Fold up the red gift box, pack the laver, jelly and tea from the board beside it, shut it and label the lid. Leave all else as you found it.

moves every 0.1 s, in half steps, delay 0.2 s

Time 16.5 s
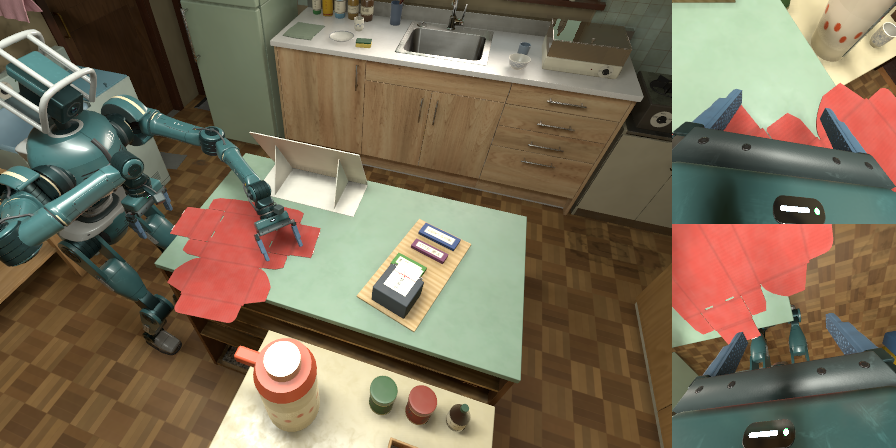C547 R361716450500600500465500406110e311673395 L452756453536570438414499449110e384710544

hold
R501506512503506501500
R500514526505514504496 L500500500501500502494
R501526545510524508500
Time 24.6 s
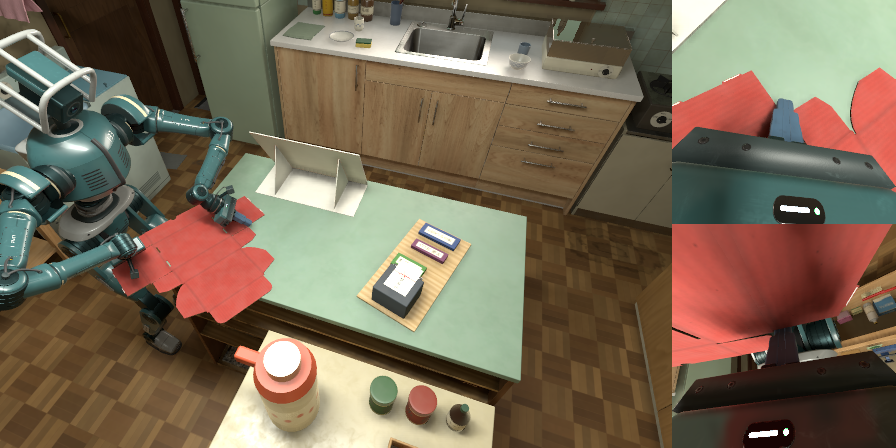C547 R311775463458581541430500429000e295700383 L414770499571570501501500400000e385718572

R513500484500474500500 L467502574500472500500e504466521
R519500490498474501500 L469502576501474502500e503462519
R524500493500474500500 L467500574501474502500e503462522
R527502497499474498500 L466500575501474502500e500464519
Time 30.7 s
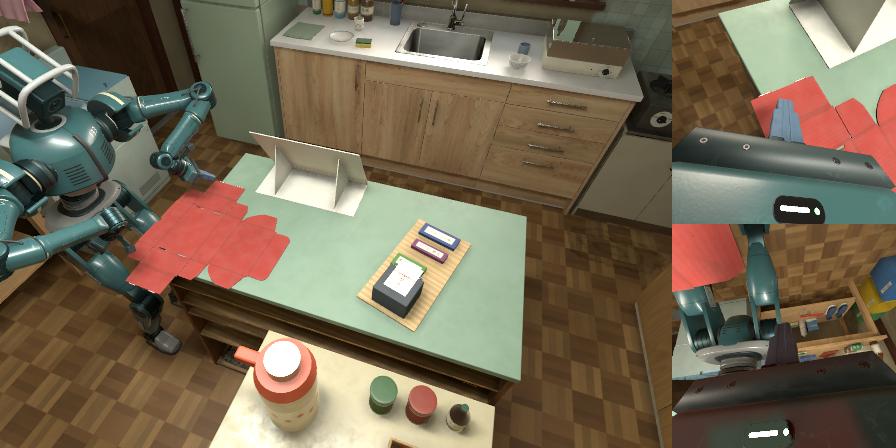C547 R298758459443581513477500403000e285690395 L373756548559571538553501415000e369692592

hold
R509500496503506501500 L498500497504506502500
R522502493506514501500 L496500493507512507500e501480487
R542504487511526502500 L492502488513522513500e502468477
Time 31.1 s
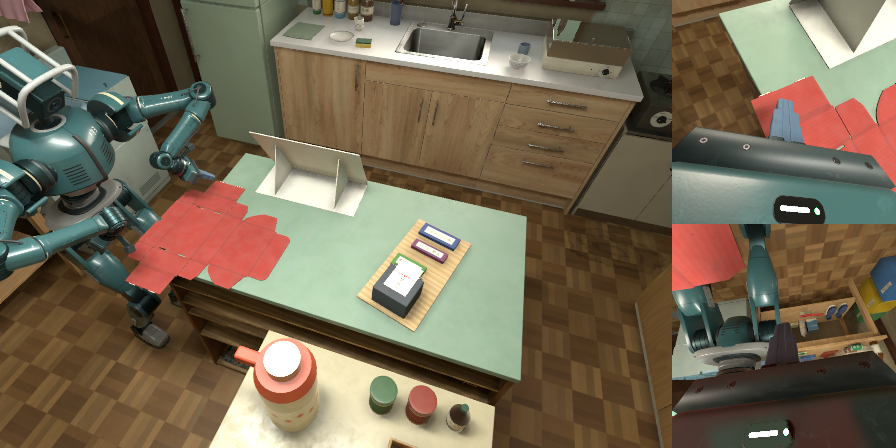C547 R298758459443581514477500403000e286690395 L373756548560571538553501415000e369692592

R559504480515536505500 L489502483519532518500e503472479
R568504476518542505500 L485504481522538522500
R572506474518546505500 L485504481523540523500
R573506476520548506500 L484504479524540522500
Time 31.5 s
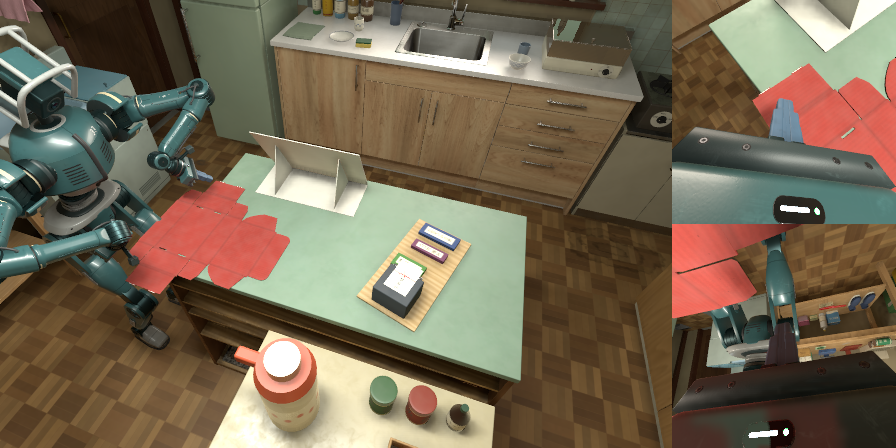C547 R307758456445577533456508410000e282692393 L371757545559573535535516408000e370687588

R573504476520546506500 L486504478524540522500
R572504474518546505500e496518498 L486504478524540522500
R573504473518546505500e500516500 L487504480523540521500
R573506476518546505500 L485504481523542521500
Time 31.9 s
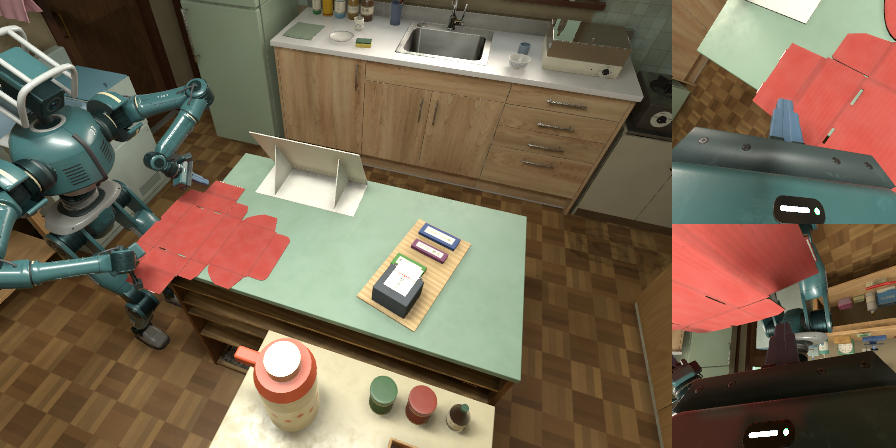C547 R323759450459567561428517433000e279697392 L367758541556577531501536407000e370685584

R573506476518546505500 L484504479520542520500
R573506476519548504500 L484504479520542520500
R572506474520548506500 L484504479520542520500
R572504474520546506500 L486504478520544520500e497484485
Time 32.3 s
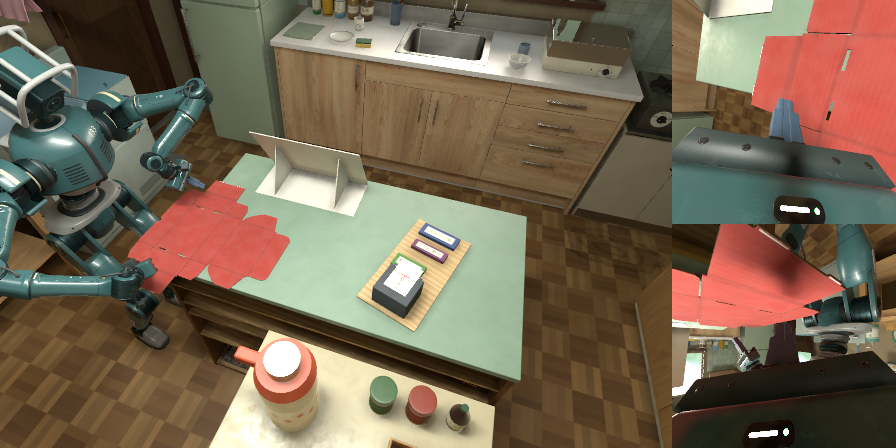C547 R339760445481556581409521464000e279702392 L364758536554580526467549419000e370683580

R573504476518546505500e505520504 L487504480520544520500e496486483
R573504476518548505500e505518504 L485502481521544517500e501500490
R573504476518546505500 L485502481519544518500
R572506474518546505500 L485506481519544518500
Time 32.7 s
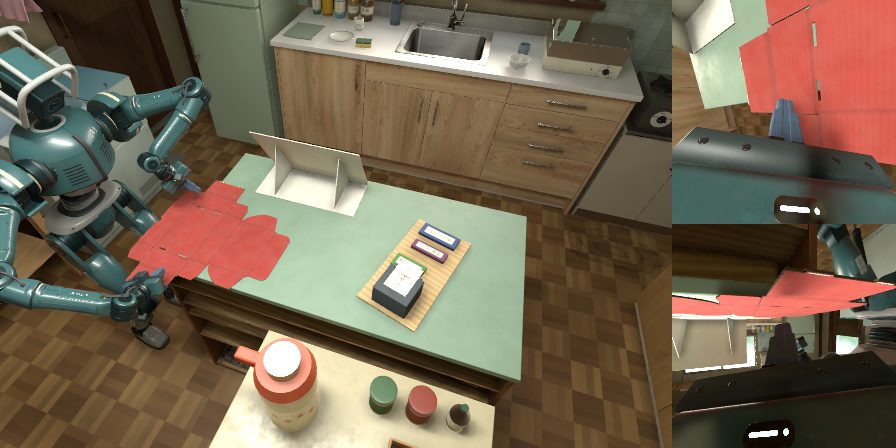C547 R354761439509543590402519501000e280708393 L360759532550583522437553444000e370680576

R570506475520546506500 L486504478518544517500
R571504477520548506500 L486504478517546515500
R573504476518548505500 L484504479517546515500
R568504476518544505500 L485504481517546515500
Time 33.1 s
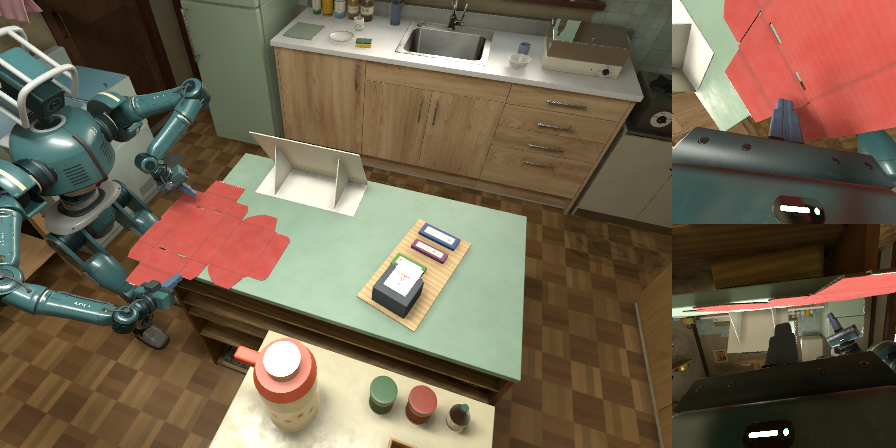C547 R370762434539531587408512537000e281713394 L357760527547587518416550477000e370680574

R562504478518540505500e506518508 L487502480517546515500
R548504485512532504500e506510506 L486504478515546516500
R529502490507520503500 L484504479514548514500
R512500497503510501500 L484504479516548513500
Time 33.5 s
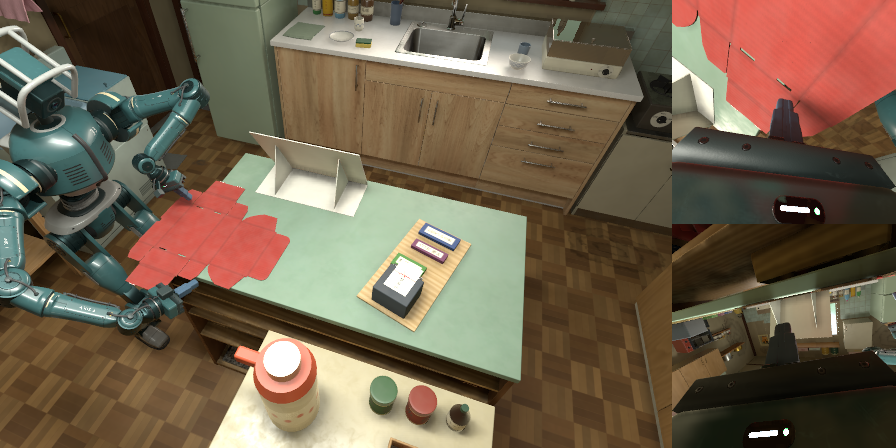C547 R384763429563522574424502564000e281718396 L354761523543589514410541514000e370679571

R504500499 L484504479516548513500
L485504481513548513500e496490491
L485504481510550512500
L484504479512550511500
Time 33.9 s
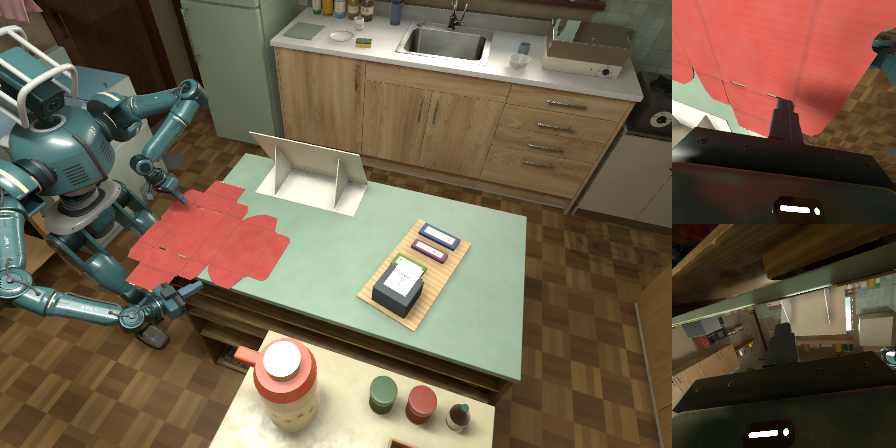C547 R387763428568521570428500570000e282719396 L350762519538592510418528549000e369678568

L486504478512548511500
L486504478512548511500
L485504481509548511510
L485504481508548509507
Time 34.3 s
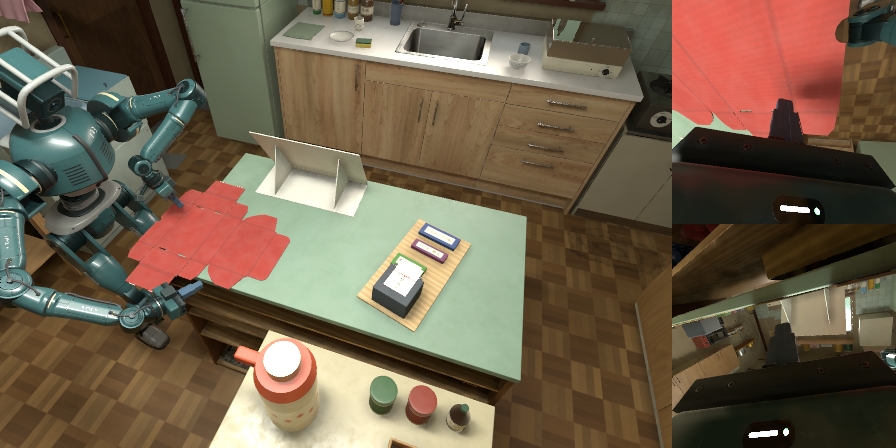C547 R387763428568521570428500569000e282719396 L347763514533594505440517578000e369676565

L485504481508546509512
L487504480508546509500
L487504480507544507516e498492489
L486502483506544506500
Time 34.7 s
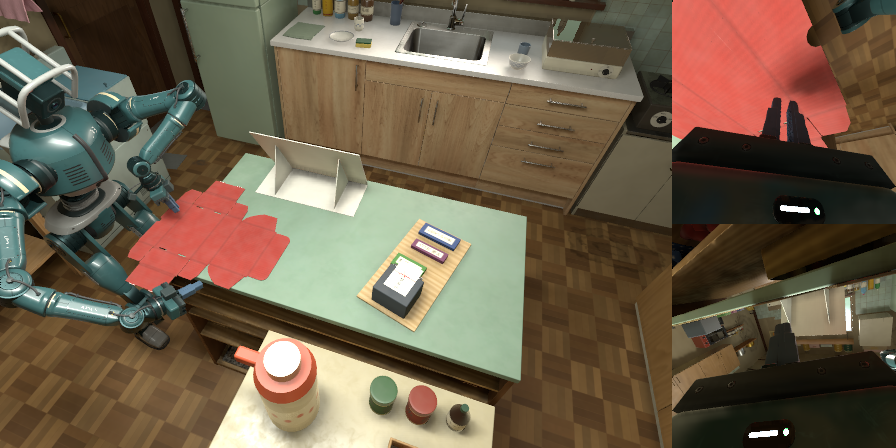C547 R387763428568521570428500569000e282719396 L344763510527596501470508595013e369676564

L486502483506544506522
L486504483504542507500
L488504482504542507525
L489504483504542507500
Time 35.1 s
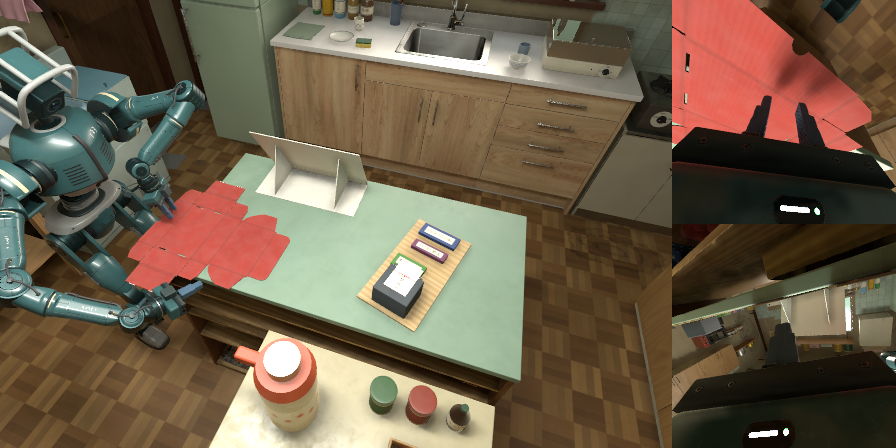C547 R387763428568521570428500569000e282719396 L341764506523597497503503600040e368676561

L487502484503538505523
L491502489503528505500
L493502493502518503511
L498502497501508502500
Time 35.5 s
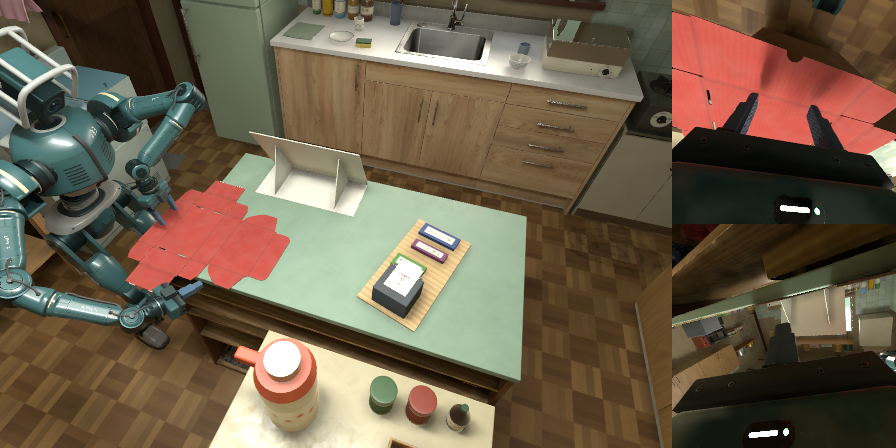C547 R387763428568521570428500569000e282719396 L338765503517598494532501595073e368676560

hold
hold
hold
L500508500
L499520498
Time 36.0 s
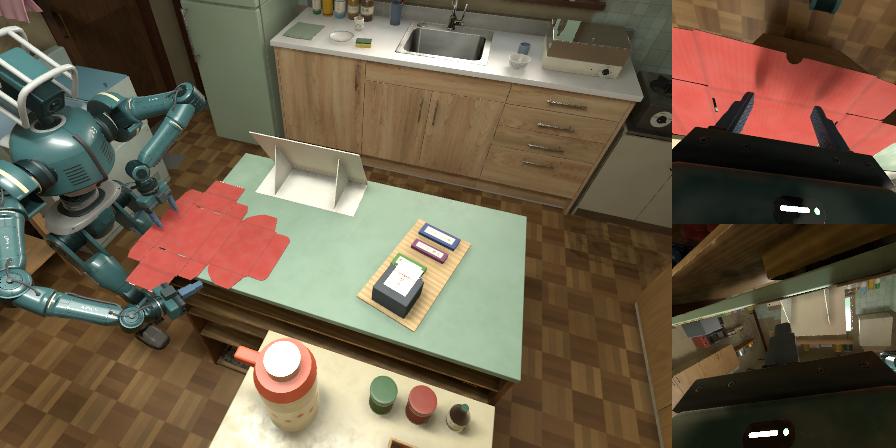C547 R387763428568521570428500569000e282719396 L338765502516599493537500593080e368677560

L499530498
L499536498
L499536498
L502534499
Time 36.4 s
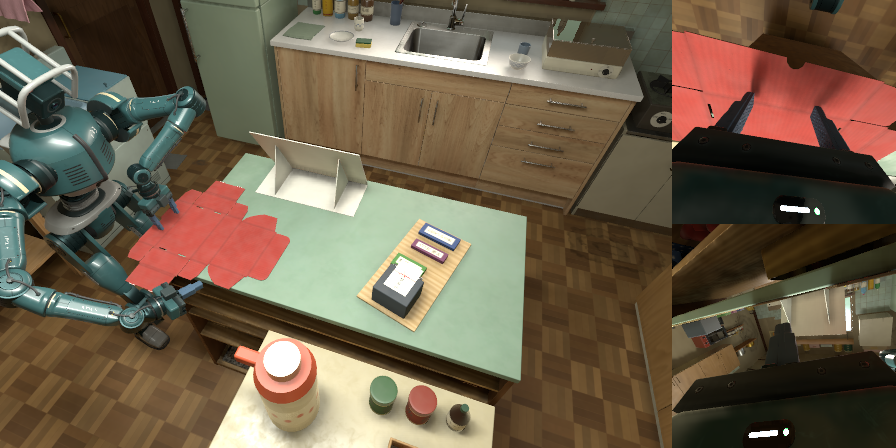C547 R387763428568521570428500569000e282719396 L337770502516599494537500593080e369679558

L503530498e500514486
L506528498
R504500507502498499500 L504522499
R510502519502494499500 L503514501
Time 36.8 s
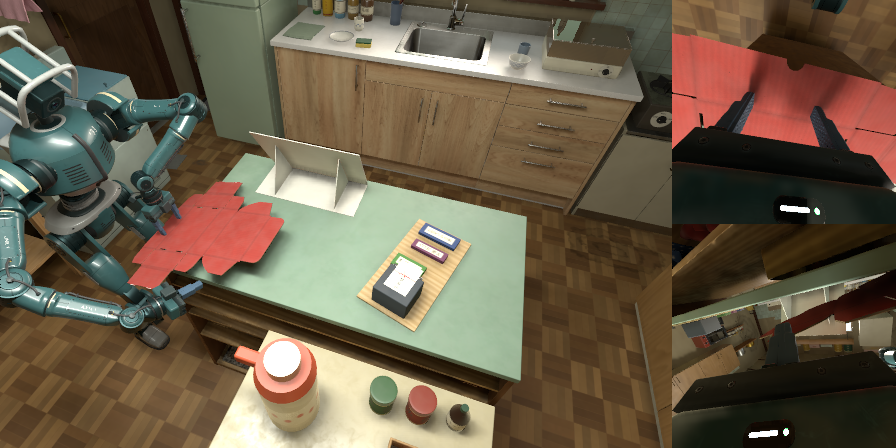C547 R387763428568521570428500569000e282719396 L338777501516599494537500593080e369684556

R519500536502490499500 L502506499
R526500550502486499500 L502502499
R529500555502486496500
R529498558502488496500
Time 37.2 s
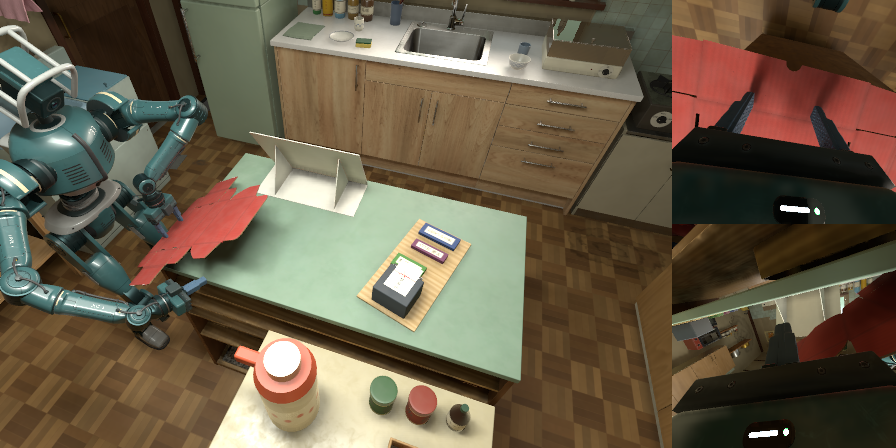C547 R390763433564520574424500565000e285720398 L338779501516599494537500593080e370686555

R524494558502490499500
R519488554
R512484547502496499500
R505480537503494498500
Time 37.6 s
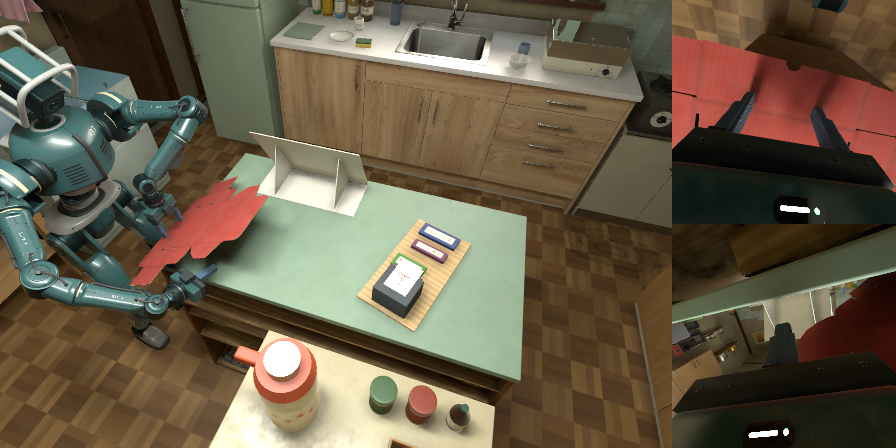C547 R395763444558517580419500559000e294723404 L338779501516599494537500593080e370686555

R502480521503492498500 L502492499
R498484508503490498500 L502480499
R497490502 L507466496
L517458489
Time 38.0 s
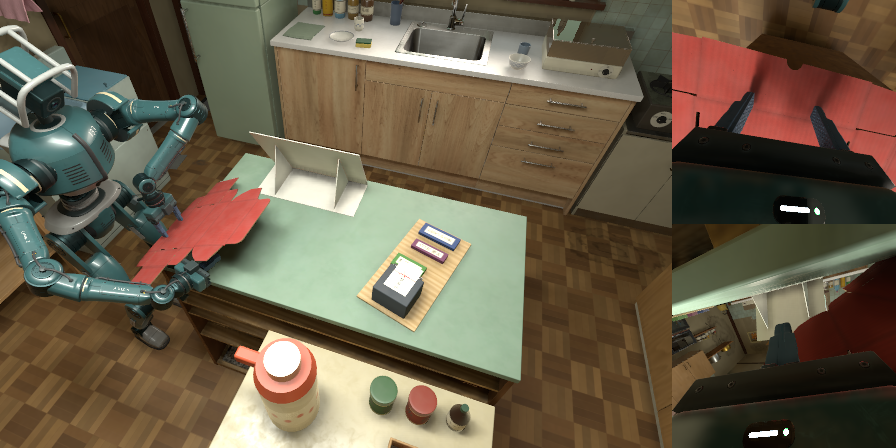C547 R396759452554515583416500555000e297722406 L339778501516599494537500593080e370685555

L536454479
L550458470499502498500
L551466469496506493500
L546476472493510486497
